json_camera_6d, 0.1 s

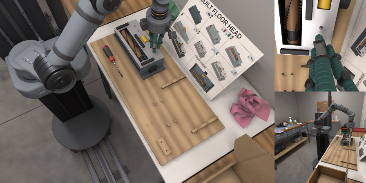R 82 -207 967, -1 45 89, 19 -88 44, 22. Base. Camera 894, 0 -45 -89
{"arm": {"position": [0.082, -0.207, 0.967], "rotation": [-0.983, -0.169, 0.079, 0.186, -0.877, 0.442], "gripper": 0.022}, "base": [0.000, 0.000, 0.000]}

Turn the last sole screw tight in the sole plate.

{"arm": {"position": [0.086, -0.196, 0.971], "rotation": [-1.000, -0.011, 0.005, 0.012, -0.893, 0.449], "gripper": 0.022}, "base": [0.000, 0.000, 0.000]}
